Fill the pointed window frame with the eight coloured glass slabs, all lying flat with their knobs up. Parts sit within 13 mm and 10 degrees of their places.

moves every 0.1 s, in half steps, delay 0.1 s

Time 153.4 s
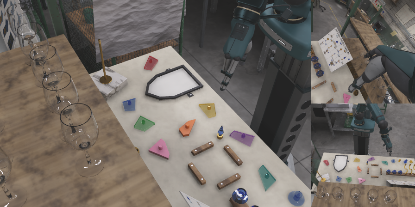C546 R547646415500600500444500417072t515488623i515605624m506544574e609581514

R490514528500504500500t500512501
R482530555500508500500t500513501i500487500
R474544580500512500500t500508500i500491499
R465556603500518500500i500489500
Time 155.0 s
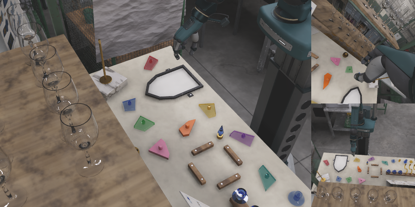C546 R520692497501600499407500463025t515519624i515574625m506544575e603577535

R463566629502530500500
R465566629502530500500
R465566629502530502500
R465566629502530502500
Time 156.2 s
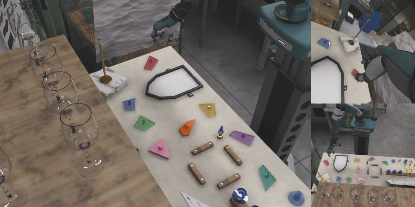C546 R502733572500600500403500523025t515519624i515574625m506544575e568601561

R479554604502518500500
R485538577502514500500
R489522549
R494510525502504502500
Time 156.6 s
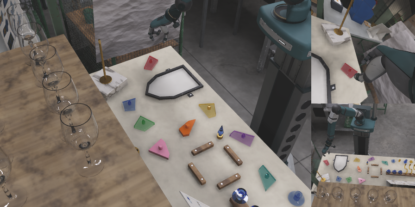C546 R499742588500600500405501533025t515519624i515574625m506544575e564610570

hold
hold
R500500502500500500500
R500500502
hold
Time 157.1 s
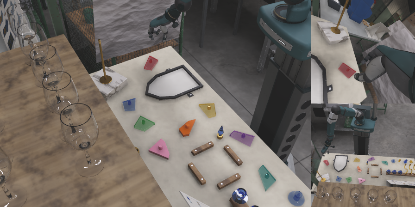C546 R499742589500600500406500533025t515519624i515574625m506544575e563610570

hold
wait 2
R496512501502496498500
R489530504507490497500
R478556507513482497500
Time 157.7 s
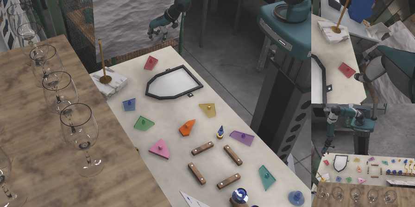C546 R498745590501600502405500530025t515519624i515574625m506544575e562613571

R467576511517474496500
R462586512521470497500
R465584511521472497500
R476566507516478500500
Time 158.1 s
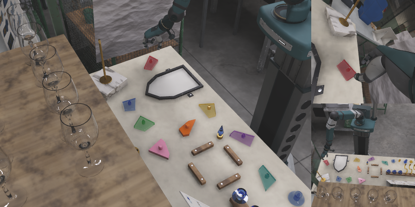C546 R491761593502599516401500512025t515519624i515574625m506544575e554629572

R485540503510486500500
R494518501506492501500
R498506502
hold
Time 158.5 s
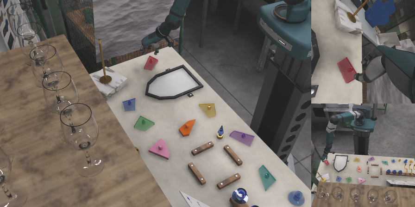C546 R489767594501598521400500505025t515519624i515574625m506544575e552635573

R500500500
hold
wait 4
R500504498504494499500t500503500i500498500m500500499
R500508498510488500500t500507499i500494499m500500497
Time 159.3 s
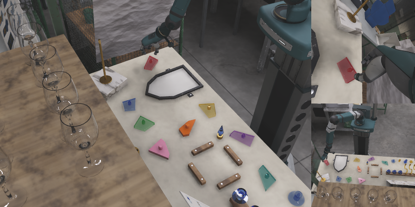C546 R489767594501598522400500505025t515519624i515574625m506544575e552635573

R501516496520476500500t500502500i500498500m500500499
R504522493530466503500t500499500i500501500m500500501
R506528491539456507500
R506532491547454510500
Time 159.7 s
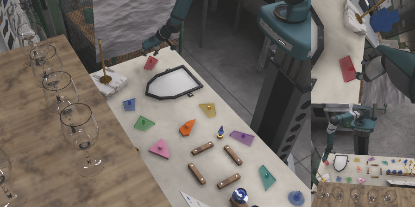C546 R489770593494593537401500485021t515522624i515572625m506543574e551639571

R506534491548456515500
R506530491546464516500
R505522495533476516500
R505512497522486511500
